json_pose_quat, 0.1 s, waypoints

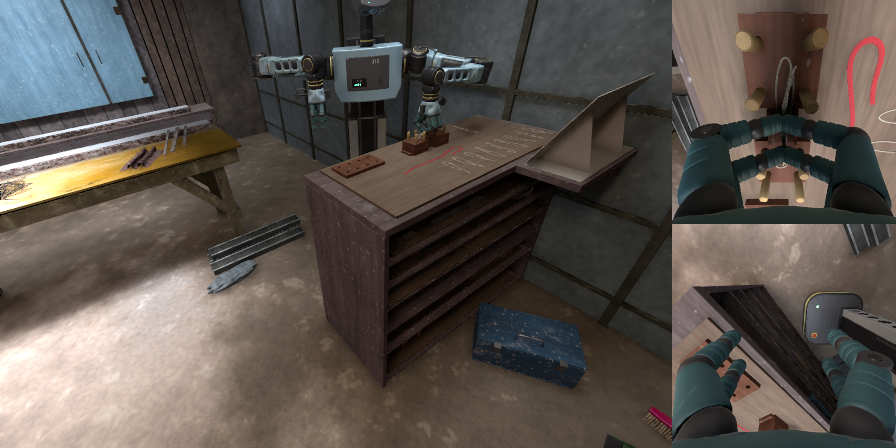R 399 -215 1028, 0 0 -100, -100 0 0, 89, tips 18 -53 131, 19 53 131, -19 53 131, -19 -53 131. L 400 231 950, 0 0 -100, 81 58 0, 0, tips 19 3 109, 19 -6 110, -19 -4 109, -19 5 109. Base. Camera 1682 -66 1403, -82 -8 -57, -4 100 -8
{"right": {"position": [0.399, -0.215, 1.028], "rotation": [0.001, 0.709, -0.706, 0.000], "gripper": 0.089, "thumb": [0.018, -0.053, 0.131], "index": [0.019, 0.053, 0.131], "middle": [-0.019, 0.053, 0.131], "ring": [-0.019, -0.053, 0.131]}, "left": {"position": [0.400, 0.231, 0.950], "rotation": [0.001, -0.457, -0.890, 0.001], "gripper": 0.000, "thumb": [0.019, 0.003, 0.109], "index": [0.019, -0.006, 0.110], "middle": [-0.019, -0.004, 0.109], "ring": [-0.019, 0.005, 0.109]}, "base": [0.000, 0.000, 0.000]}

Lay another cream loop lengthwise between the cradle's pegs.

{"right": {"position": [0.398, -0.215, 1.029]}, "left": {"position": [0.400, 0.231, 0.940], "rotation": [0.000, -0.457, -0.890, 0.001], "thumb": [0.019, 0.005, 0.105], "index": [0.019, -0.002, 0.102], "middle": [-0.019, -0.001, 0.101], "ring": [-0.019, 0.001, 0.101]}, "base": [0.000, 0.000, -0.001]}
